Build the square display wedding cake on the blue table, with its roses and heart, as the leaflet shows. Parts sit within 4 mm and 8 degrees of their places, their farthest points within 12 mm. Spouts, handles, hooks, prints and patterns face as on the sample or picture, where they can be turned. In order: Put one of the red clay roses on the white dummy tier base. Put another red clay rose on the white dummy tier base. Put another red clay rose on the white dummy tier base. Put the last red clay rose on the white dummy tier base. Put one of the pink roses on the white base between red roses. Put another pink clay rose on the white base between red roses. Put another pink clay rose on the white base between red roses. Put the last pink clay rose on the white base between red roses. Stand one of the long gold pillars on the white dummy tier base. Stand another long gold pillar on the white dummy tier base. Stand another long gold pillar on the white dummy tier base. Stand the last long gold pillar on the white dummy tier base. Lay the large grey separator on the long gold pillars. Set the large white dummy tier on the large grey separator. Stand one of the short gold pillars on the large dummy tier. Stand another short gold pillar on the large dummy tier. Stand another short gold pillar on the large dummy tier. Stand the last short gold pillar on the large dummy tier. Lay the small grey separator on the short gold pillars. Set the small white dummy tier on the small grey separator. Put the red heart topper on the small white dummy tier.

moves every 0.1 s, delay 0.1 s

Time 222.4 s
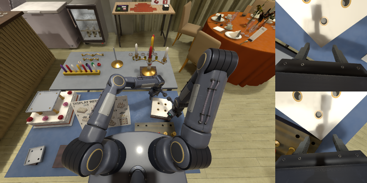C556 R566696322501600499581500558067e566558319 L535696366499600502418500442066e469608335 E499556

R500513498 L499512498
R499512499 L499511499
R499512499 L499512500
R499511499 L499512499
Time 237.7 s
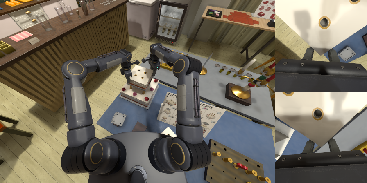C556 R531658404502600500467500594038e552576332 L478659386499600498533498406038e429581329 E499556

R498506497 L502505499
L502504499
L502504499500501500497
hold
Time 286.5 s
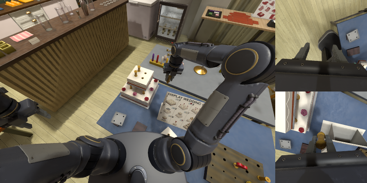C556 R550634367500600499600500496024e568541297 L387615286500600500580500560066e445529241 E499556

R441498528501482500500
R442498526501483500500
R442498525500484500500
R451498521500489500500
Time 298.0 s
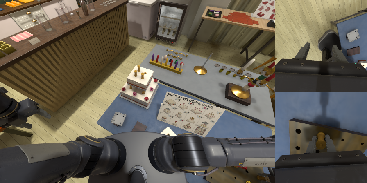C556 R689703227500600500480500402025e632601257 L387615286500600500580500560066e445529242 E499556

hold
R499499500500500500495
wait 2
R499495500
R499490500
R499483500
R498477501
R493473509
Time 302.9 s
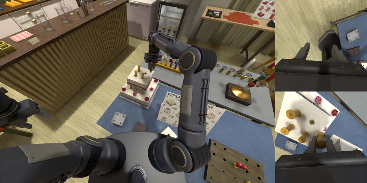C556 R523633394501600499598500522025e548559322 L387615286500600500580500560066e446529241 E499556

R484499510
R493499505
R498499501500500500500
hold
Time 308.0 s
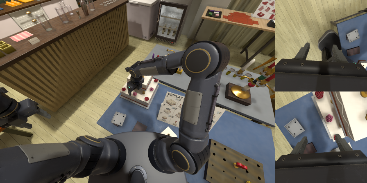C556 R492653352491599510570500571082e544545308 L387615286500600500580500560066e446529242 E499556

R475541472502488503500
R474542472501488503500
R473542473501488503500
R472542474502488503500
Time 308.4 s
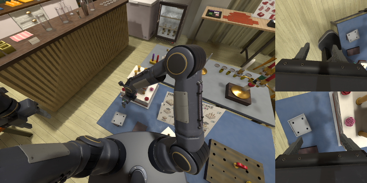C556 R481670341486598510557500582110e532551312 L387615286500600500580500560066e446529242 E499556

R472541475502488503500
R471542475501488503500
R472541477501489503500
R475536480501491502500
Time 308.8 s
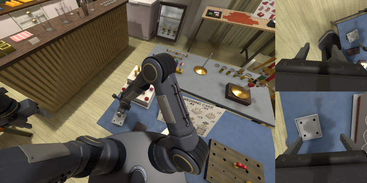C556 R469688330480598509541500591110e514561314 L387615286500600500580500560066e446529242 E499556

R478530483501494501500
R483522488501497501500
R490514492
R496507496
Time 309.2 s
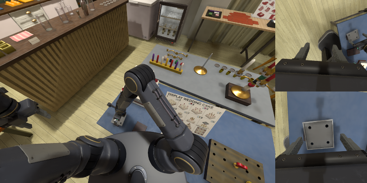C556 R460701323478597508532500595110e500571312 L387615286500600500580500560066e446529242 E499556

hold
hold
hold
R501504500
R501510500500499500500
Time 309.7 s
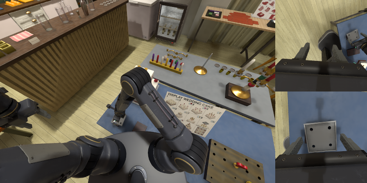C556 R458703322477597508532500595110e497573311 L387615286500600500580500560066e446529242 E499556

R501513499
R501511499
R501511499
R501510500
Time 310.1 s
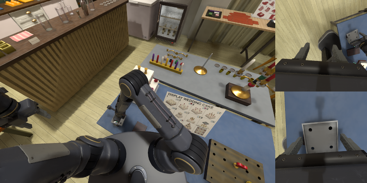C556 R458708322478597508532500595110e495576311 L387615286500600500580500560066e446529242 E499556

R501510500
R501510500
R501510500500500500487
hold
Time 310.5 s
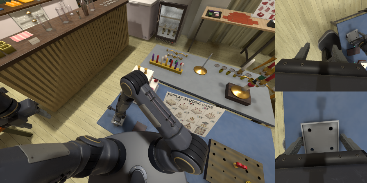C556 R458710323476597506531502595110e496579314 L387615286500600500580500560066e445529242 E498556

hold
R501509500
hold
hold
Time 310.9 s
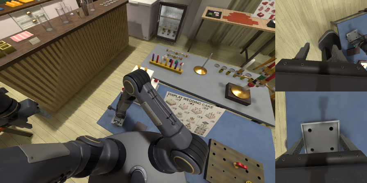C556 R458710322476597503531504595100e498580317 L387615287500600500580500560066e446529242 E499556

R502509504505501498496
hold
hold
R503504504
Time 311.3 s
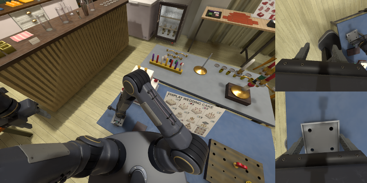C556 R458710322476597504531504595100e498580316 L387615287500600500580500560066e446529242 E499556

R503499505
R505491508
R507480513503501499500
R511466516500506500500
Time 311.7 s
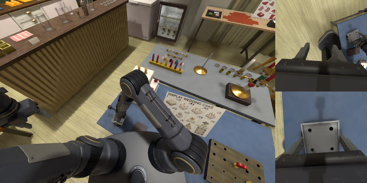C556 R459708324477597508532500595100e496578313 L387615286500600500580500560066e446529242 E499556

R515457521499512500500
R518451526499517501500
R519450528500520500500
R519451529500521500500
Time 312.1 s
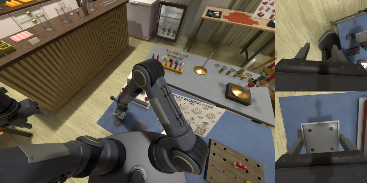C556 R465691333478597511548501587100e508565314 L387615286500600500580500560066e446529241 E499556

R518451528500521500500
R519451529500520500500
R519452528500520500500
R519452529500520501500
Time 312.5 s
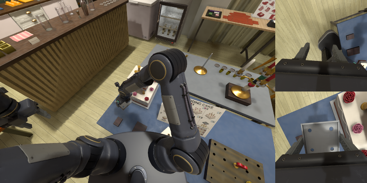C556 R472670345483597517572501569100e522553310 L387615286500600500580500560066e446529242 E499556

R519453528500520501500e525483490
R520454529500521500500
R520458528500521500500
R519462528500521500500
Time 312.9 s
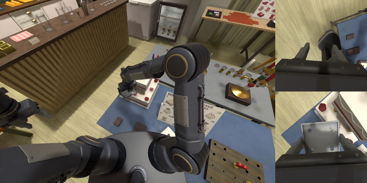C556 R480652357488597521589502545100e532546305 L387615286500600500580500560066e446529242 E499556

R519465528500520501500
R519469528500520501500
R519473527500520500500
R520477528500521500500
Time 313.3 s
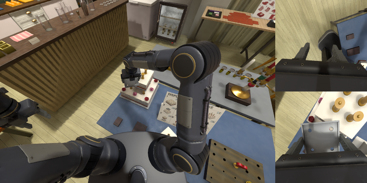C556 R487638369493597523598503517100e535543303 L387615286500600500580500560066e446529242 E499556

R519480527500520500500
R520482528501521500500
R520483528501520500500
R520485528501521501500
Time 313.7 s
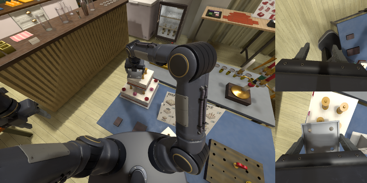C556 R495630381500597524599503488100e534544304 L387615286500600500580500560066e446529241 E499556

R519486527500520501500
R517488524500518501500
R515489521500515500500
R513492517501509500500
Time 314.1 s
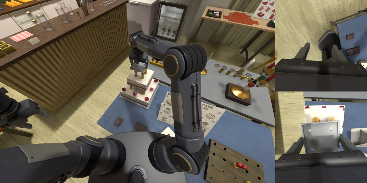C556 R502625392505597523592504462100e532548309 L387615286500600500580500560066e446529241 E499556

R510493513
R506496507
hold
hold
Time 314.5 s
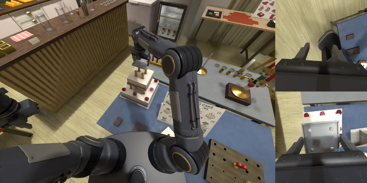C556 R505623397507597524590504457100e532551312 L387615286500600500580500560066e446529241 E499556

hold
hold
R501506498
R501514497
R502521498
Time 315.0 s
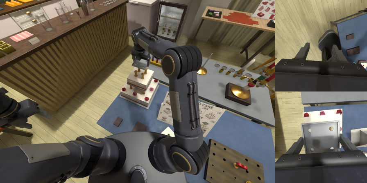C556 R505624397507597524590504457100e532551312 L387615286500600500580500560066e446529241 E499556

R501523499
R501522499
R501520498
R501514498
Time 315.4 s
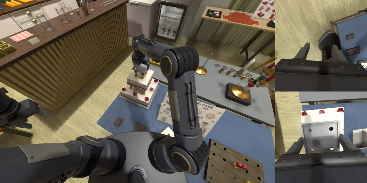C556 R505634397507597524590504457100e531553314 L387615286500600500580500560066e446529241 E499556

R501509499
R501506499
R501505499
R501504499
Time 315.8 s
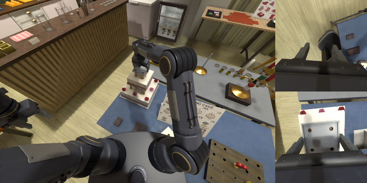C556 R505638397507597524590504457100e530554315 L387615286500600500580500560066e446529241 E499556

R501503500
R501502500
hold
hold
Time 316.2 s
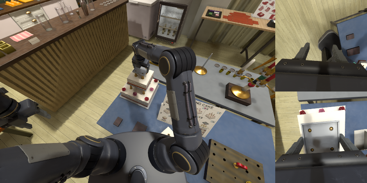C556 R506639397507597524590504457100e530554315 L387615286500600500580500560066e446529241 E499556

R501500499
R501501499
hold
R501501499500500500500
hold
hold
R500501499500500500510
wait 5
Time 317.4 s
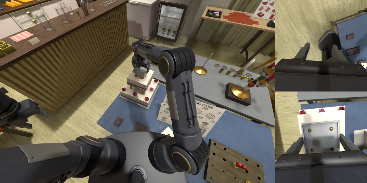C556 R505640397507597524590504457110e530555316 L387615286500600500580500560066e446529241 E499556

R501496499
R501490499
R501485499
R501482499
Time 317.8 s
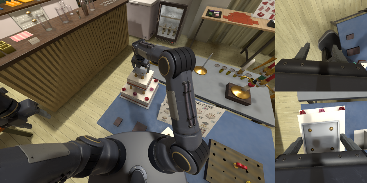C556 R505638397507597524590504457110e530554315 L387615286500600500580500560066e446529241 E499556

R506482495
R515484489
R528486480499500500500
R538487472498501501500
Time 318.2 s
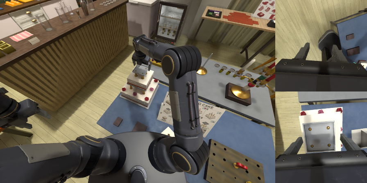C556 R508632395507597524590504457110e533551312 L387615286500600500580500560066e446529241 E499556

R546488466497502501500
R550490462497502501500
R552492459497501501500
R551493458496502501500
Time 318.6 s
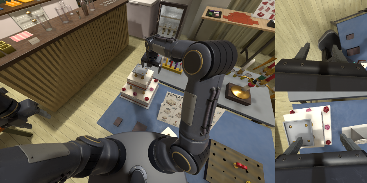C556 R525627383506598521589504455110e545541301 L387615286500600500580500560066e446529241 E499556

R549494458496502501500
R549494457496502501500
R548493456497502501500
R547493454496502501500
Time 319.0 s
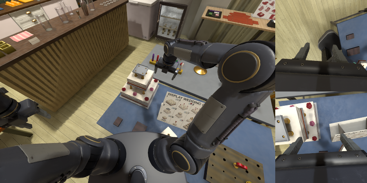C556 R545625366505599516588503453110e559534287 L387615286500600500580500560066e445529242 E499556

R546493454496502500500
R544493454496502500500
R544493452496502501500
R543493452497502501500
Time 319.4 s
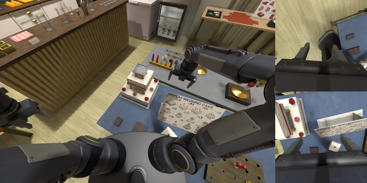C556 R564622347504599511587502450110e572532269 L387615286500600500580500560066e445529242 E499556

R543493451497502501500
R542493451496502501500
R542493450496502501500
R540493449496502501500
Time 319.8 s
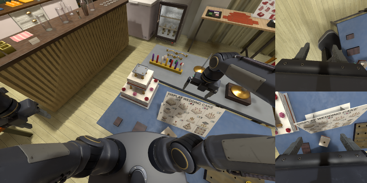C556 R582619327502600507586502448110e580534250 L387615286500600500580500560066e445529242 E499556

R538493449496502501500
R536493451497502501500
R533494455497501501500e502515462
R526495462497501500500e501513470
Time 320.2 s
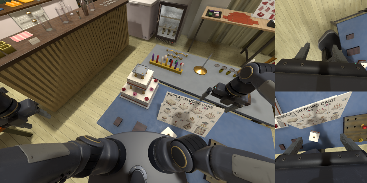C556 R598617307500600502584501446110e583540231 L387615286500600500580500560066e445529242 E499556

R520496471
R514497480
R508498489
hold
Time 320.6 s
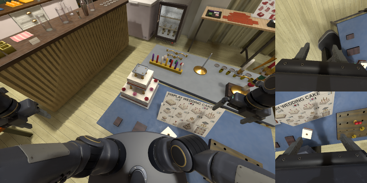C556 R606615294500600500584500445110e583545221 L387615286500600500580500560066e445529242 E499556

hold
hold
hold
hold
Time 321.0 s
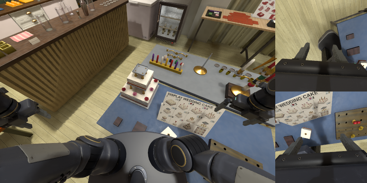C556 R607615293500600500584500445110e583545220 L387615286500600500580500560066e445529242 E499556

R499499501
hold
R499500501
hold
hold
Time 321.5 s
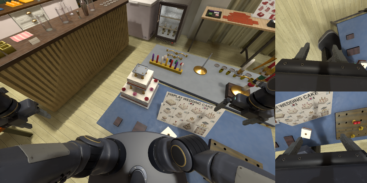C556 R607615293500600500584500445110e583545220 L387615286500600500580500560066e445529242 E499556

hold
B499499494
B498496484
B497493472
B495490461
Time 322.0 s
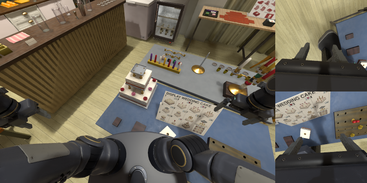C556 R607615293500600500584499445110e583545221 L387615286500600500580500560066e445529242 E499556

B493488450
B492486441
B491485432
B490483425
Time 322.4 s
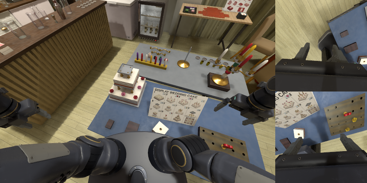C556 R607615293500600500584500445110e583545223 L387615286500600500580500560066e444529241 E499556

B489482422
B489481419
B489481419
B489481418
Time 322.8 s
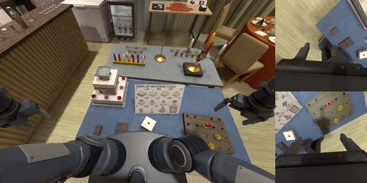C556 R607615293500600500584500445110e582545223 L387615286500600500580500560066e444529241 E498556

B489482421
B489482424
B490484431
B492486439
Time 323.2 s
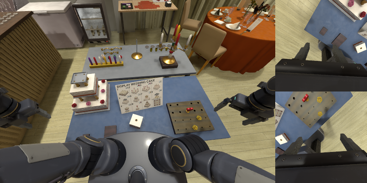C556 R607615293500600500584500445110e582545222 L387615286500600500580500560066e444529241 E498556

B493488446
B495490457
B496492468
B498495481
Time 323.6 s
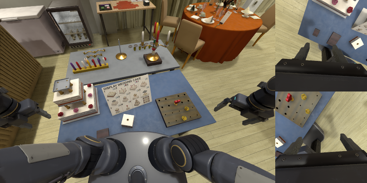C556 R607615293500600500584500445110e582545221 L387615286500600500580500560066e445529242 E498556

hold
hold
hold
hold
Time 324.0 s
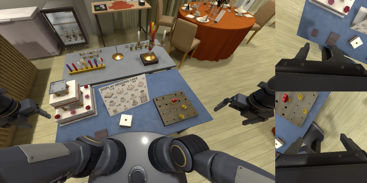C556 R607615293500600500584500445110e583545220 L387615286500600500580500560066e445529242 E499556

hold
L504505506
L508511514500501500500
L512517521500507500500
